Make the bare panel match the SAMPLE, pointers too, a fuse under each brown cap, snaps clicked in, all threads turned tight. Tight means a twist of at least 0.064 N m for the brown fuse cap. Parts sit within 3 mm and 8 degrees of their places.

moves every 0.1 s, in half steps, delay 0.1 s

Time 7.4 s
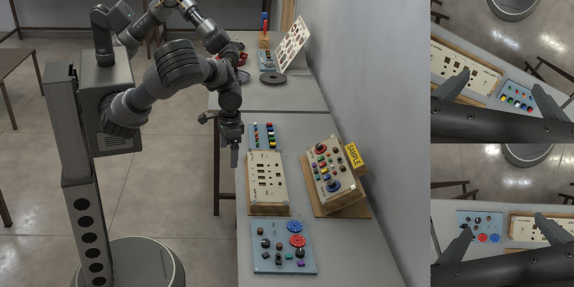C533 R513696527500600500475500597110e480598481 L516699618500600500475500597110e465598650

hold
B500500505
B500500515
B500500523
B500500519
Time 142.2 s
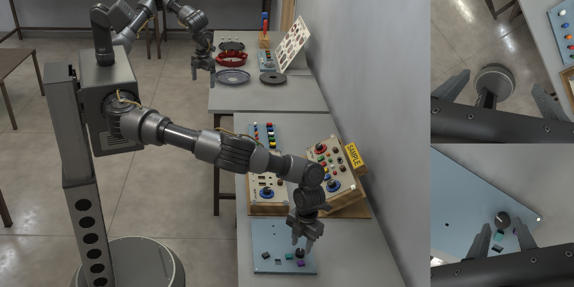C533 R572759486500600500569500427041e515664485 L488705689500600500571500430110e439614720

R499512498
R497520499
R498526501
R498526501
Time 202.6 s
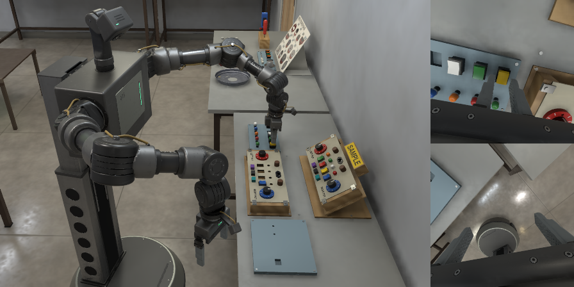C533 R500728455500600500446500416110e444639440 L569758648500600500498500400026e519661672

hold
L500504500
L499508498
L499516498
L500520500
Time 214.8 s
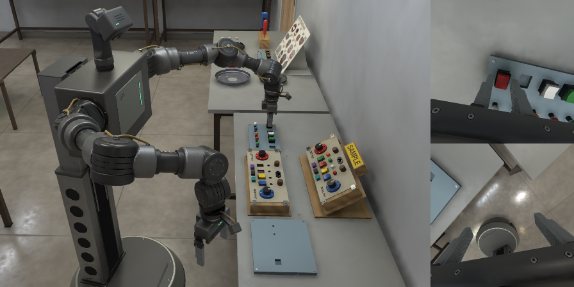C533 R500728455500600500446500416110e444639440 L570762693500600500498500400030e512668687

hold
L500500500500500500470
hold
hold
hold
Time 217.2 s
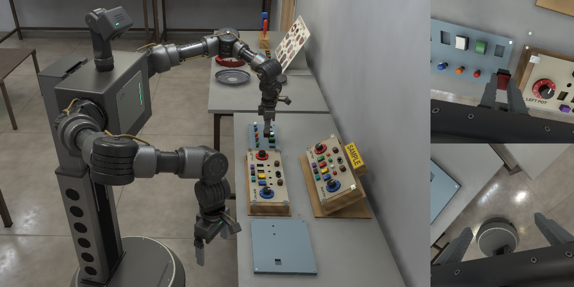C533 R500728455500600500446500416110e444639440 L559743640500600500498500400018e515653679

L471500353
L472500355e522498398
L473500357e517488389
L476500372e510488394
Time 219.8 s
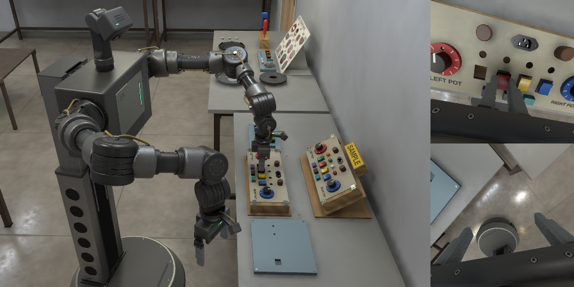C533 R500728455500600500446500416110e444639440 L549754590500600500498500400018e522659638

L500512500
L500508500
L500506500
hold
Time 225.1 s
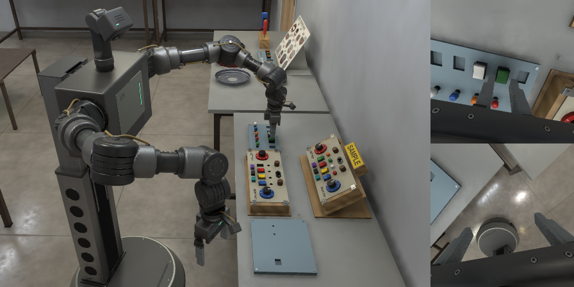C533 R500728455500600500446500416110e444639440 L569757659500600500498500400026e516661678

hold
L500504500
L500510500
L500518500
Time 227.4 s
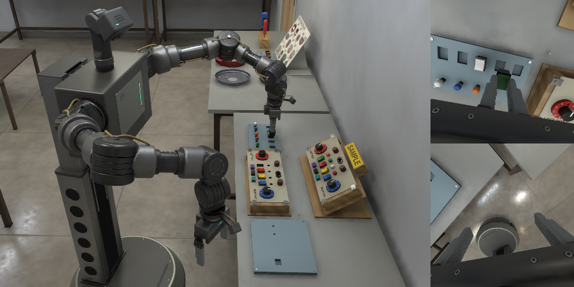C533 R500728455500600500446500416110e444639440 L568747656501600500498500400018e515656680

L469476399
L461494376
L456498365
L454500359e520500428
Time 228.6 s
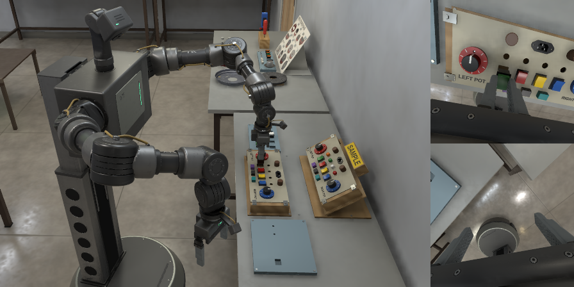C533 R500728455500600500446500416110e444639440 L549748600500600500498500400018e522653649

hold
hold
hold
L501500502
L501504502
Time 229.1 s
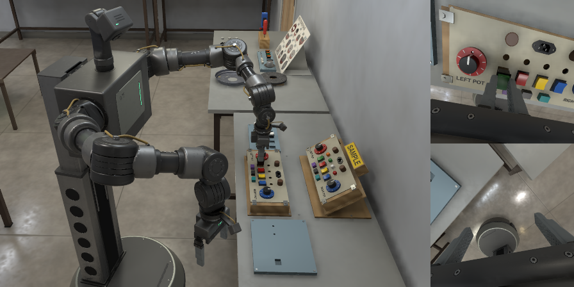C533 R500728455500600500446500416110e444639440 L549749600500600500498500400018e522655648

L500508500
L500510500
L500508500
L500508500
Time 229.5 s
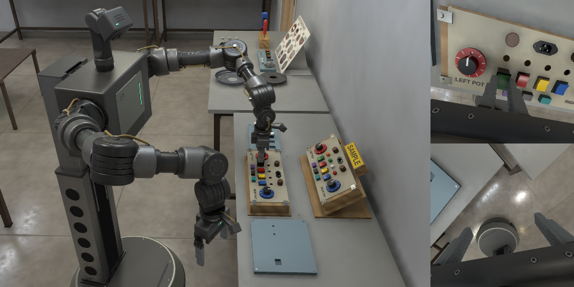C533 R500728455500600500446500416110e444639440 L550751600500600500498500400018e522656648

L500510500
L500510500
L500512500
L498512501
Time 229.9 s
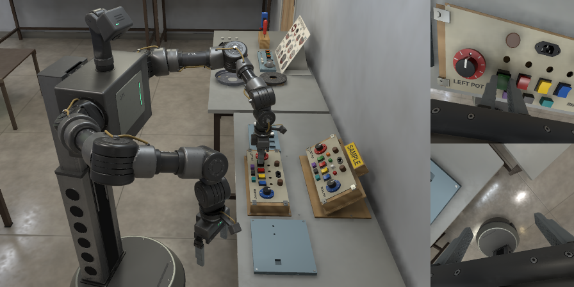C533 R500728455500600500446500416110e444639440 L550753600500600500498500400018e522657648

L498512501
L500512500
L500512500
L500508500
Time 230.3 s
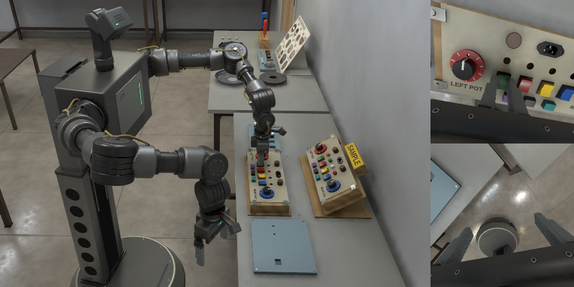C533 R500728455500600500446500416110e444639440 L550755600500600500498500400018e522659648

L500504500
hold
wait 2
L500508500
L500518500
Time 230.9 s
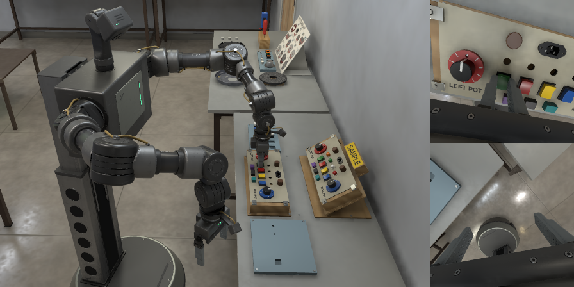C533 R500728455500600500446500416110e444639440 L550756600500600500498500400018e522660648

L500526500
L498530501
L498534501
L500532500
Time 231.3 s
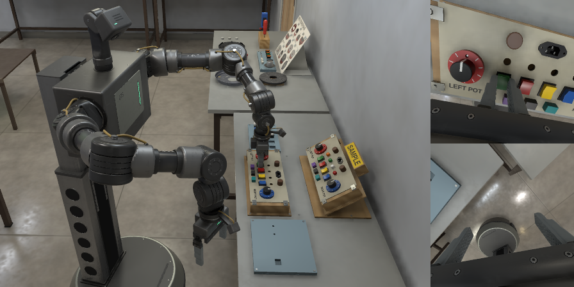C533 R499728455500600500446500416110e444639440 L550757600501600500498500400018e522660647

L500526500
L500520500
L500508500
L500498500
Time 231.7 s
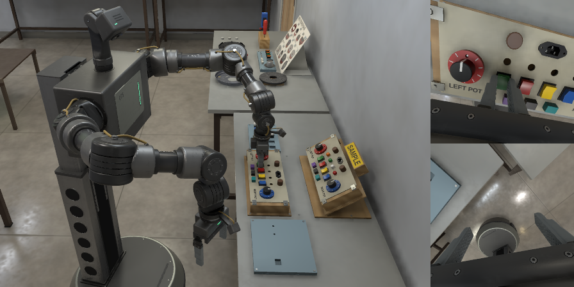C533 R500728455500600500446500416110e444639440 L550757600501600500498500400018e522660647

L500496500
hold
hold
L498498501
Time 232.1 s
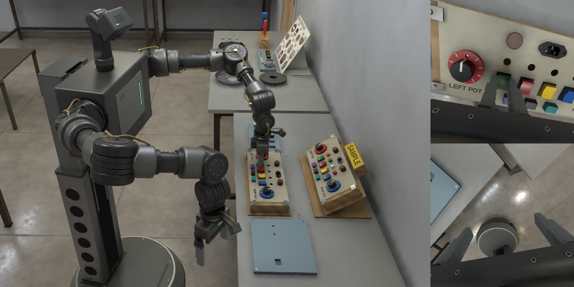C533 R500728455500600500446500416110e444639440 L550757600500600500498500400018e522660648

hold
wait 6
L498500501500500500510
L498500501500500500508
hold
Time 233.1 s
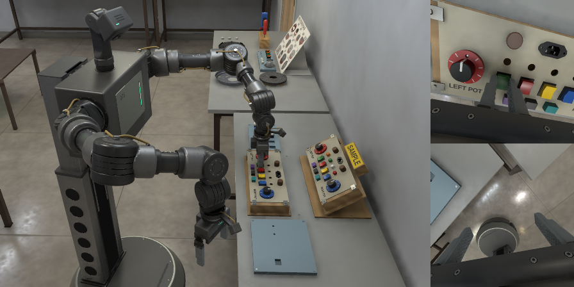C533 R500728455500600500446500416110e444639440 L549757600501600500498500400026e522660648

hold
L500496500
L502486499
L500474500
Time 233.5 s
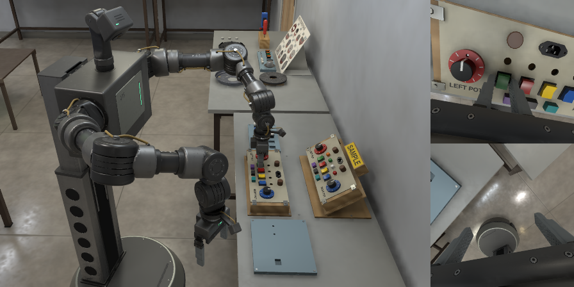C533 R500728455500600500446500416110e444639440 L549756600500600500498500400026e522660648

L500466506
L501464519
L502476540
L503488565
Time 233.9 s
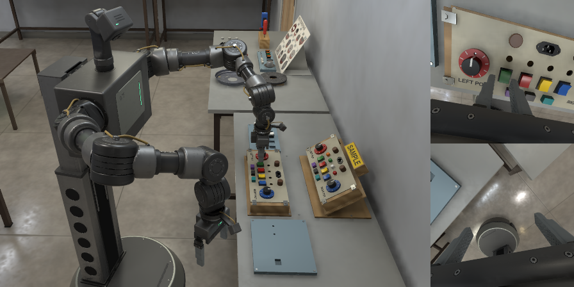C533 R500728455500600500446500416110e444639440 L550750602501600500498500400026e522656650

L501500594
L502500614
L503500629
L503500635e467488602
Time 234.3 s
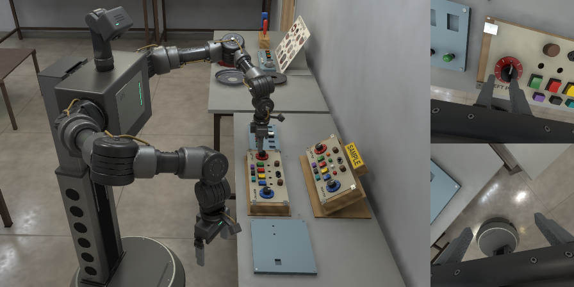C533 R500728455500600500446500416110e444639440 L550749621500600500498500400026e520655665

L504500637
L503500629
L503504612
L502510591
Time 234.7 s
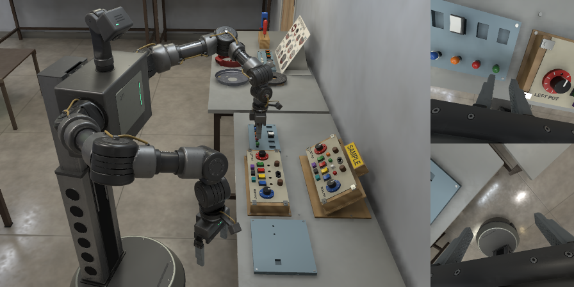C533 R500728455500600500446500416110e444639440 L551749648500600500498500400026e513653684

L501522561
L501534538
L501534519
L500524506
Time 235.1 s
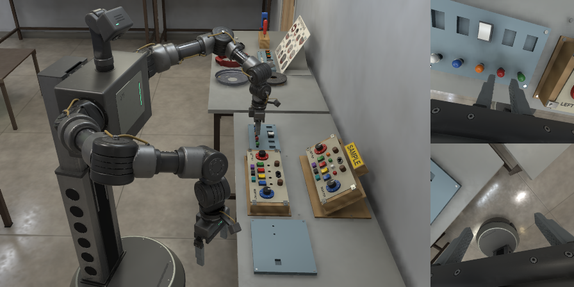C533 R500728455500600500446500416110e444639440 L551754659500600500498500400026e509656693

L500512500
hold
hold
hold
hold
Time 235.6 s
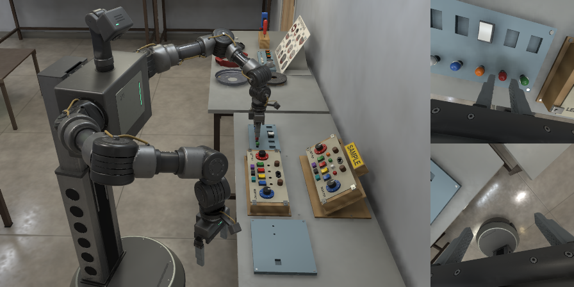C533 R500728455500600500446500416110e444639440 L551757659500600500498500400026e509658693

L500504500
L500510500
L500520500
L500526500e506510493
L500526500e505508492
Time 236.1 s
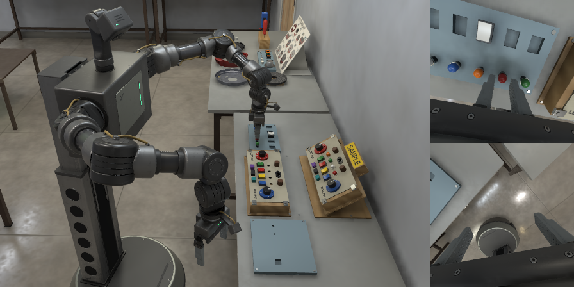C533 R500728455500600500446500416110e444639440 L552759659500600500498500400026e509659692

L500518500
L498512501
hold
L498500501500502500474
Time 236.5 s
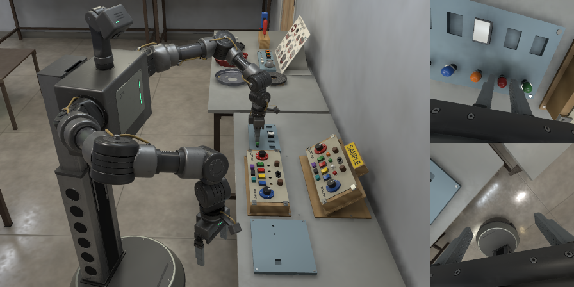C533 R500728455500600500446500416110e444638440 L552762659500600500498500400026e510660691

hold
hold
hold
hold
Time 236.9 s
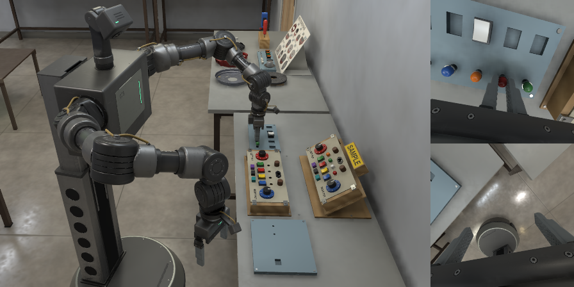C533 R500728455500600500446500416110e444638440 L551763659500600500497500400014e510660691

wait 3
L500488500
L500472500
L501446497
L500426494
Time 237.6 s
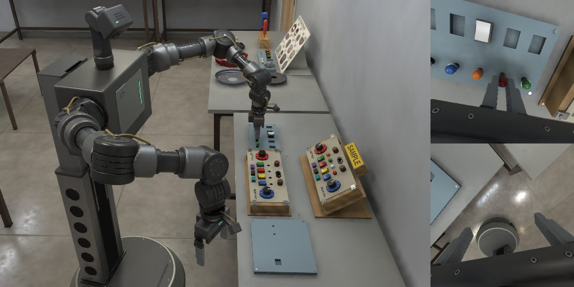C533 R500728455500600500446500416110e444638440 L551759659500600500497500400014e510659692

L502420476
L502430454
L506454423
L509476397
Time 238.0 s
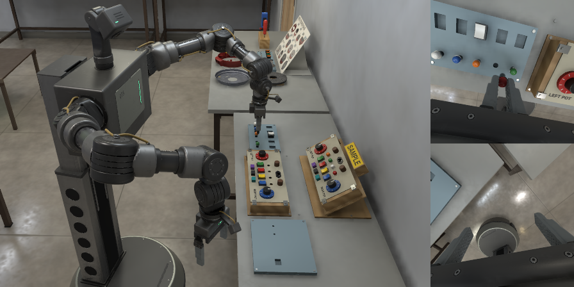C533 R500728456500600500446500416110e444638440 L552745654501600500497500400014e509651691

L510492371
L509498358e543498390
L509500352e538498379
L510500349
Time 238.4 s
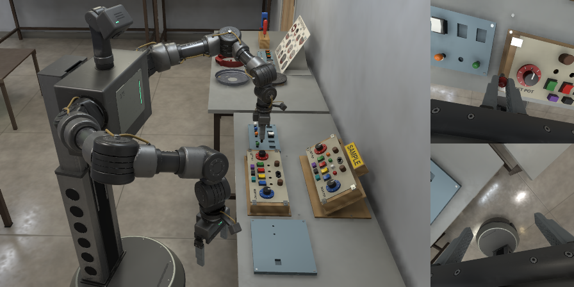C533 R500728455500600500446500416110e444638440 L554743628500600500497500400014e517650674

L510500349
L511500351
L510500354
L510500354
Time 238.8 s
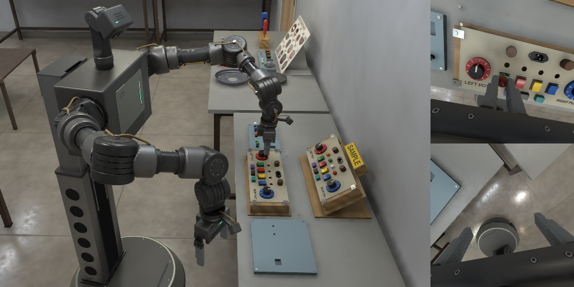C533 R500728455500600500446500416110e444638440 L555743598500600500497500400014e522651648

L509500369
L506504389
L505516421
L504528447
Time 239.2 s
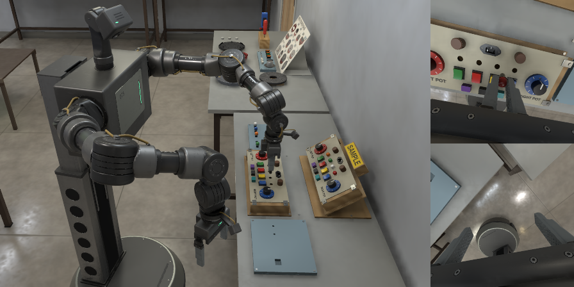C533 R500728455500600500446500416110e444638440 L557744573500600500497500400014e519655620

L504534475
L501528491
L501516502
hold
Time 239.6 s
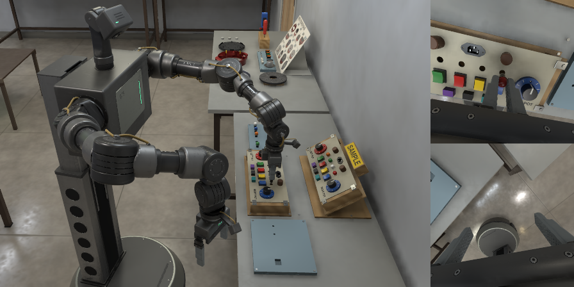C533 R500728455500600500446500416110e444638440 L557749568500600500497500400014e516660610

hold
L500498500
hold
L500502500
L500506500
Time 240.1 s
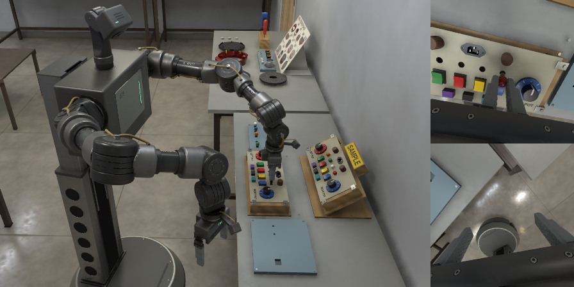C533 R500728455500600500446500416110e444638440 L557750568500600500497500400014e516661611

L500508500
L500508500
L500508500
L500508500
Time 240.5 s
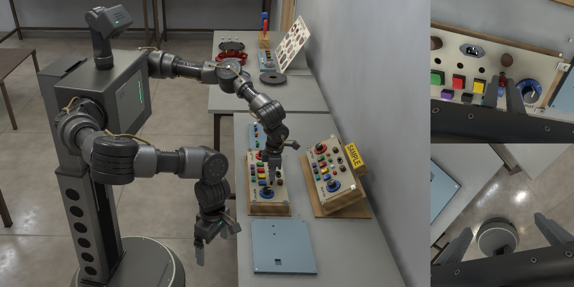C533 R500728455500600500446500416110e444638440 L557751568500600500497500400014e516662610

L500510500
L498512501
L498512501
L500512500
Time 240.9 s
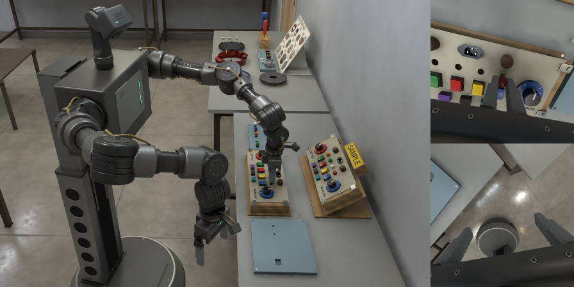C533 R500728455500600500446500416110e444638440 L557753568500600500497500400014e516663610

L500512500
L500512500
L500510500
L500508500
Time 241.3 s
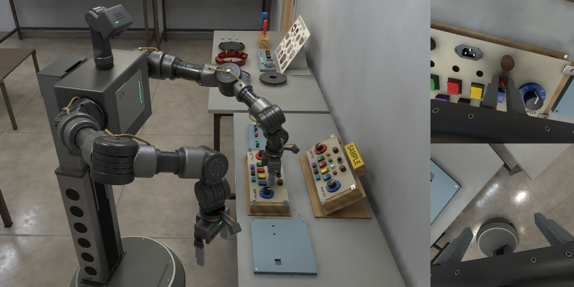C533 R500728455500600500446500416110e444638440 L557755568500600500497500400014e516665609

hold
hold
hold
L500508500
L500514500
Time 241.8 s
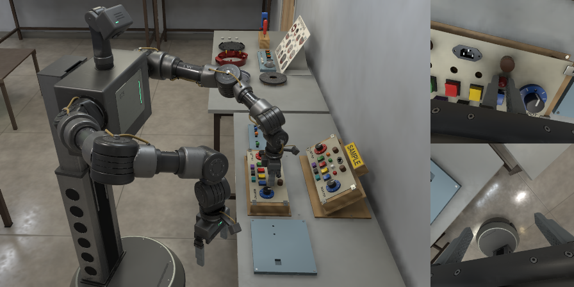C533 R500728455500600500446500416110e444638440 L557756568500600500497500400014e516666609

L498518501
L498524501
hold
L498526501
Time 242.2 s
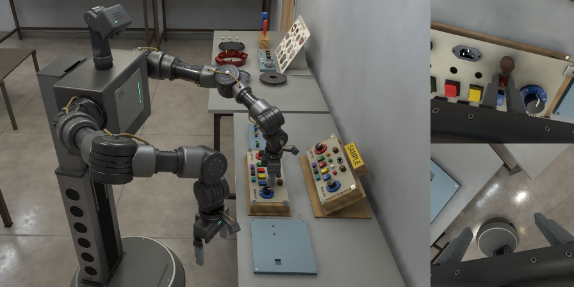C533 R499728455500600500446500416110e444638440 L557757568501600500497500400014e515666609

L500520500
L500514500
L500506500
L500498500
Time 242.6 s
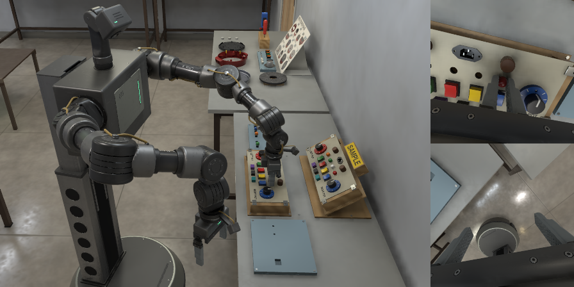C533 R500728455500600500446500416110e444638440 L557757568501600500497500400014e515667608

L500496500
hold
hold
L498498501
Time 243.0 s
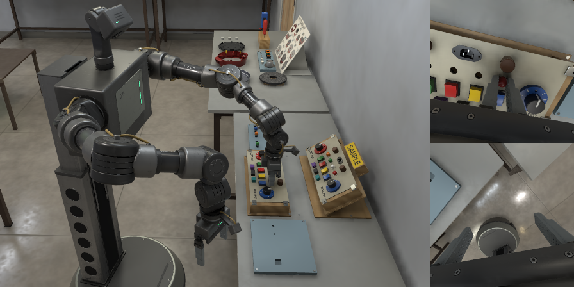C533 R500728455500600500446500416110e444638440 L557757568500600500497500400014e516666609

hold
hold
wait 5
L498498501500500500510
L498498501500500500509
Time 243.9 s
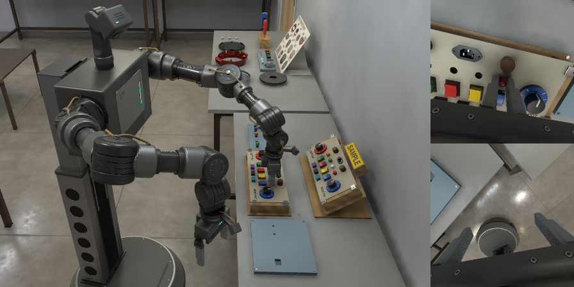C533 R500728455500600500446500416110e444638440 L557757568500600500497500400014e516666609

hold
L500500500
hold
L500494500
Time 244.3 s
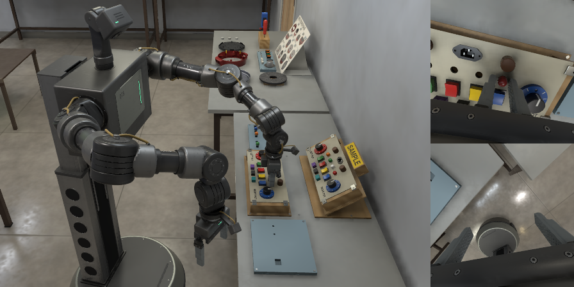C533 R500728455500600500446500416110e444638440 L557757568500600500497500400023e516666609

L500478500
L500466506
L499460513
L499466532
